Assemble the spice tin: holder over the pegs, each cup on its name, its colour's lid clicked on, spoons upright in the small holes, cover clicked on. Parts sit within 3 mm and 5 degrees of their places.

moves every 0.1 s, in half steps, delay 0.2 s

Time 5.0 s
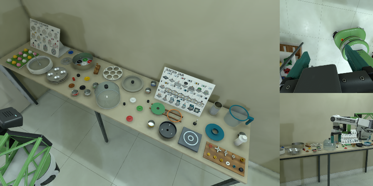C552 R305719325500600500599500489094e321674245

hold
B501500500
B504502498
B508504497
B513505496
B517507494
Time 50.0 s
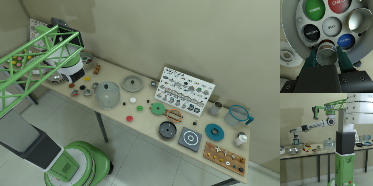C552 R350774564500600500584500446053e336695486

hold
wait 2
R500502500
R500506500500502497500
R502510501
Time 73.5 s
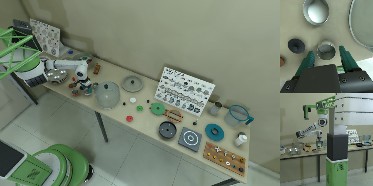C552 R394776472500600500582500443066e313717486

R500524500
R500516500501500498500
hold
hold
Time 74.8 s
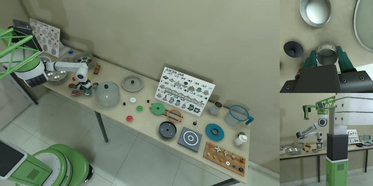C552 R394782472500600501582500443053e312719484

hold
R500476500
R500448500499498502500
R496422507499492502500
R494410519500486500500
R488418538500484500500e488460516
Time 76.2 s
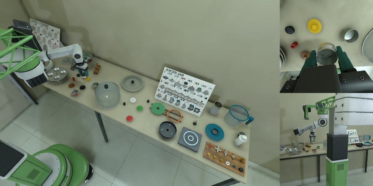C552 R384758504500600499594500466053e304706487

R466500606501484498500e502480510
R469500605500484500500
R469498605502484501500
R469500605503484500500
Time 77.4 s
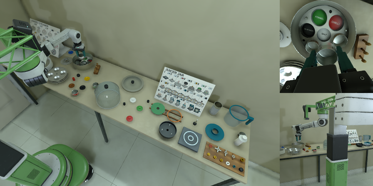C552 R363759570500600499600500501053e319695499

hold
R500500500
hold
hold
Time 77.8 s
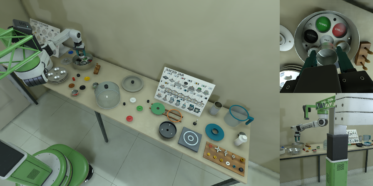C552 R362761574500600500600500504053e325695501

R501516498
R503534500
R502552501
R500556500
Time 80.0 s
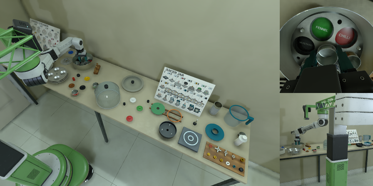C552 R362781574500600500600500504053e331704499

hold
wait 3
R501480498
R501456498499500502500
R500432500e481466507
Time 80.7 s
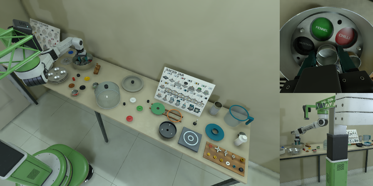C552 R362781574500600500600500504059e331704499

R500418500e476456509
R499408502
R500406500
R501412498498500499500
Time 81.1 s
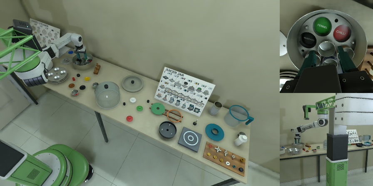C552 R362769574500600500600500504059e326698500

R500420500
R500438500
R500458500
R500480500
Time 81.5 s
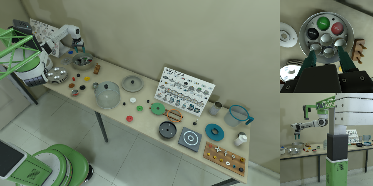C552 R362750574500600500600500504059e323690501

hold
hold
hold
B500498500
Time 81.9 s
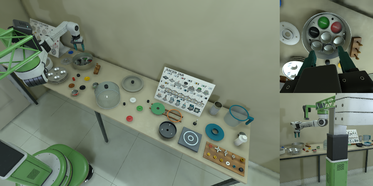C552 R362745574500600500600500504059e323687502

B501492500
R501498498 B503484500
B505475500
B507467500
B508459501
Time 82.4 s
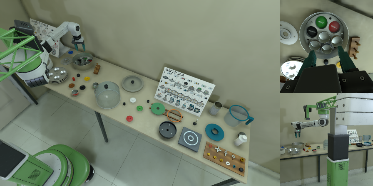C552 R366745573500600500600500504059e327687500

B509452501
B510446500
B511441500
B512438500
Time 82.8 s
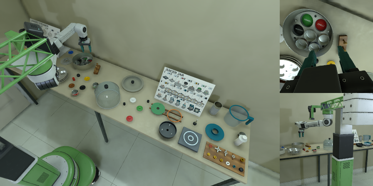C552 R383745568500600500600500504059e344687495

B513435500
B513433500
B513433500
B513435501
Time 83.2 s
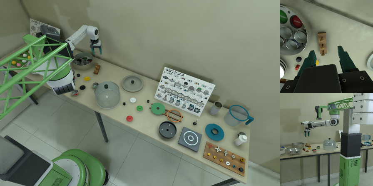C552 R410745560500600500600500504059e371687488

B512437501
B511440500
B511444500
B510450500
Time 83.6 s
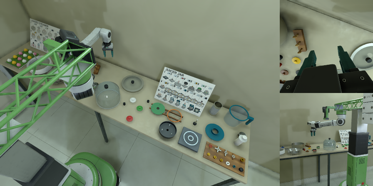C552 R438745552500600500600500504059e399687480

B508457500
B506465500
B505473500
B504481500
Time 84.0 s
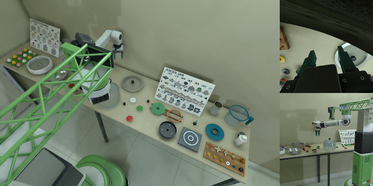C552 R460745546500600500600500504059e421687474

B502489500
hold
hold
B501499500
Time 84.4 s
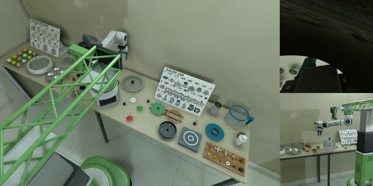C552 R469745543500600500600500504059e429687471

B501497500
B500496500
B501496500
B501495500
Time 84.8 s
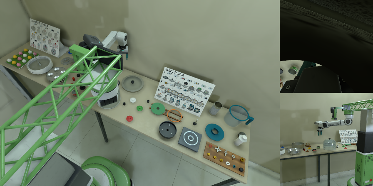C552 R470745543500600500600500504059e430687471

B501494500
B501493500
B502492500
B502492500
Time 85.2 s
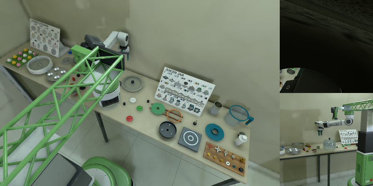C552 R472744542500600500600500504059e433687470

B502491501
B502490501
B502490500
B502490500
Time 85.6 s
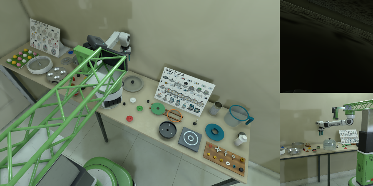C552 R475745542500600500600500505059e436687469

B502490500
B502490500
B502490500
B502490500
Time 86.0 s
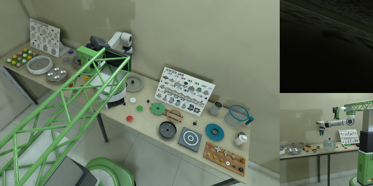C552 R480745540500600500600500505059e440687468

B501490500
B501490500
B502491500
B502492500
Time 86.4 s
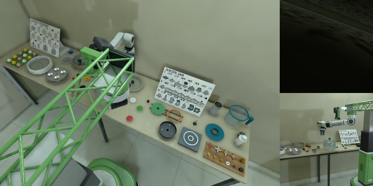C552 R484745539500600500600500505059e445687467

B502492500
B501492500
B501493500
B501495500
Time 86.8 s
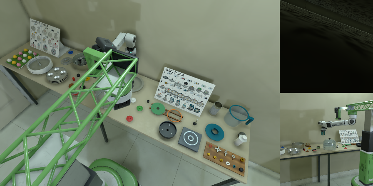C552 R488744538500600500600500505059e449687466

B501496500
B501496500
B501497500
B500498500
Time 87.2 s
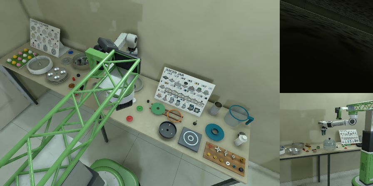C552 R490745537500600500600500505059e451687465

hold
hold
B501499500
B501498500
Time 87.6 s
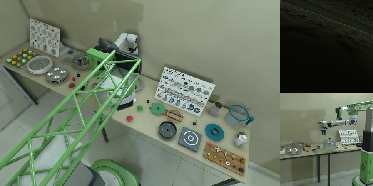C552 R491744537500600500600500505059e452687465

B500497500
B500496500
B501496500
B501496500
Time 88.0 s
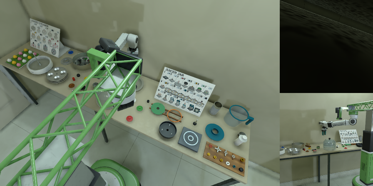C552 R492745537500600500600500505059e453687464

B501495500
B501495500
B501496500
B501496500
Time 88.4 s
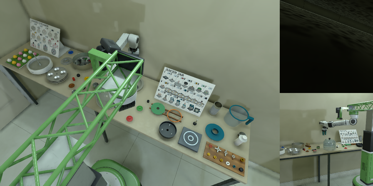C552 R494745536500600500600500505059e455687464

B501497500
B500498500
B500498500
hold
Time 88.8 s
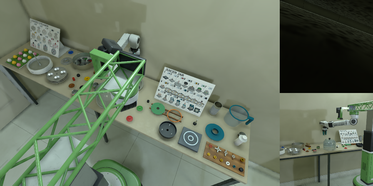C552 R496745536500600500600500505059e456687463

hold
R500500500500500500500
hold
hold
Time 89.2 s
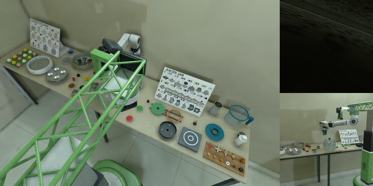C552 R496745536500600500600500505059e456687463

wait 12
R500500494500500500507
R498500475500502500500
R497502449500504500500
R495502421500506500500
R498504402499506502500
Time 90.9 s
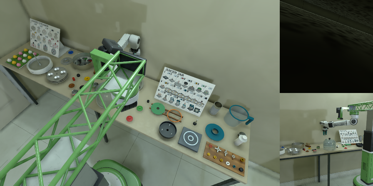C552 R496745534500600500600500504062e454688462

R506504391499506502500e433524458
R517506390498508499500e445520462
R528504392498508499500
R541506395497508500500
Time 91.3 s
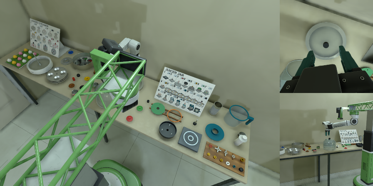C552 R496746515500600501600500500066e440693454

R556504403497508500500
R568504411497510500500e514516505
R578506420498510499500e529512515
R586506426500508500500e543508524
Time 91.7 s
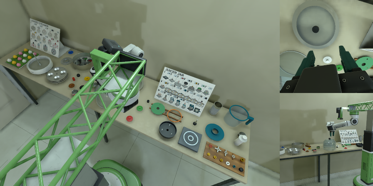C552 R504747493500600501600500494066e435698449

R589504432500506500500e552486535
R591504433498508499500e561484537
R589504435497508500500e570496535
R592504435498508499500e580510530
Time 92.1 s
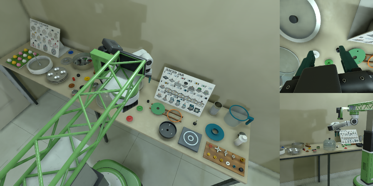C552 R522748477500600501599500488066e443699454

R592504435500506500500e583512527
R589504435500508500500e588510524
R589504435500508500500e593506521
R591504436500508500500
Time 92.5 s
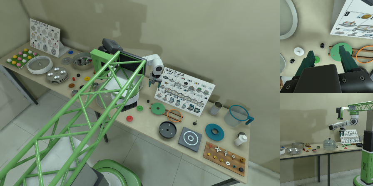C552 R541749463500600500599500483066e459699461

R591504436498508499500
R589504435498506499500
R589504435501506498500e602502499
R592504435501508498500e603496495
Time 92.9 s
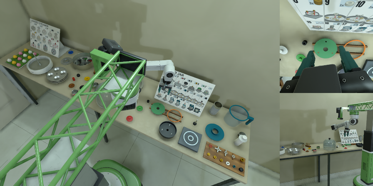C552 R560750449499600500597501477066e480701465

R591504436500508500500e604498488
R589504435500508500500e602500481
R589504435500508500500e599498475
R591504436500508497500e600496468
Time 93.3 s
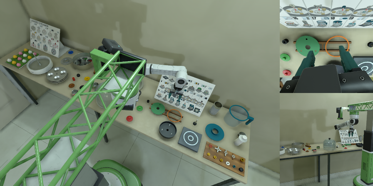C552 R580751436499600500596501472066e503701463

R591504436500506497500e598496461
R589504435500506500500e595494456
R589504435500508500500e592492450
R589504435500508497500e591488444
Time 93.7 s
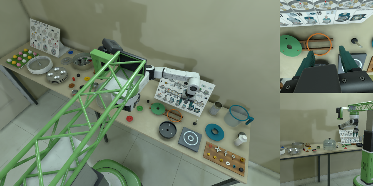C552 R599752422500600500594500467066e524700456

R591502436500508497500
R591502436501508498500
R587504438501508498500
R583504442501506498500
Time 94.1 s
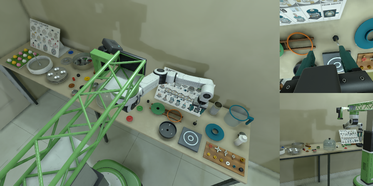C552 R618753408500600500592500462066e544698444

R564502455500504497500
R543502469498504499500
R522500487
hold
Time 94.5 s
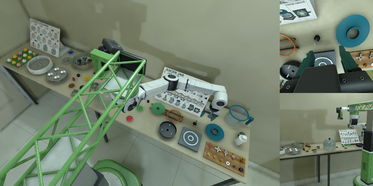C552 R635754396500600500591500458066e559696429

R500498503501500498500
hold
hold
hold
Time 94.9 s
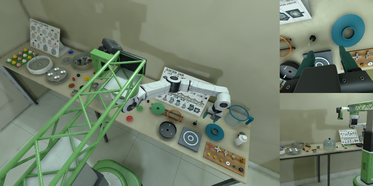C552 R637754394500600500590500457066e561695426

hold
hold
R502500501
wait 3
B500497500
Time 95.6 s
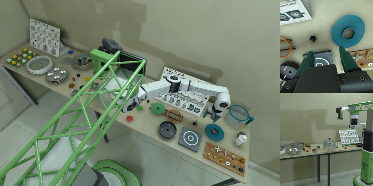C552 R638754394500600500590500457066e561695426

B502490500
B504480500
B506469500
B507460500
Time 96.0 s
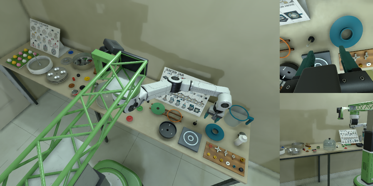C552 R641754393500600500590500457066e563695425

R501500498 B508453500
B510447500
B511442499
B511439499
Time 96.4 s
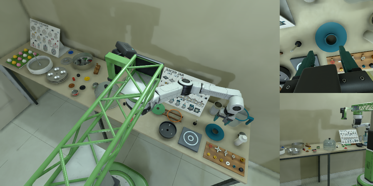C552 R659754388500600500590500457066e580695420

B511439500
B511442500
B510446500
B509452500
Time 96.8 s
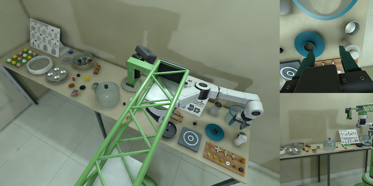C552 R685754380500600500590500457066e606695413

B508460499
B506469499
B503479500
B501490500
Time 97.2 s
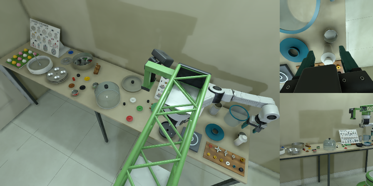C552 R705754374500600500590500456066e627695407

hold
hold
hold
hold
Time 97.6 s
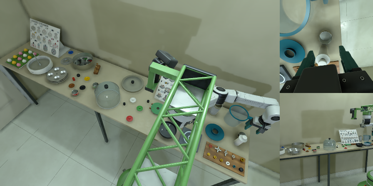C552 R708754373500600500590500456066e632695405

hold
R499524502 B500500500
R499552504
R500580506
R499590504
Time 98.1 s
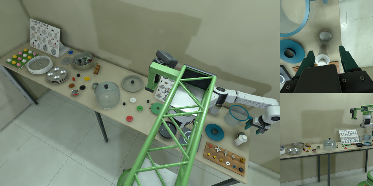C552 R709755373500600500590500456066e632696405

R499578504
R499554504
R499526502
hold
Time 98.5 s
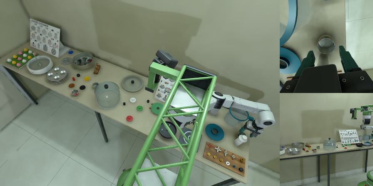C552 R708773374499600500590501456066e631705401

R500498500
hold
hold
R502512501
R502524501500498500500e500504494
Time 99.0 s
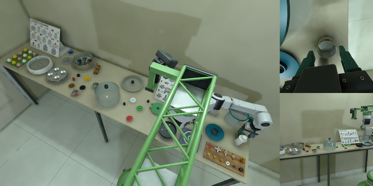C552 R708776374500600500590500456066e631706401

R500530500e500506494
R500524500
R498516499
hold
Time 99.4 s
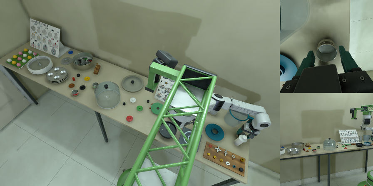C552 R708780375500600500590500457066e631707400

hold
R500498500500500500474
hold
hold
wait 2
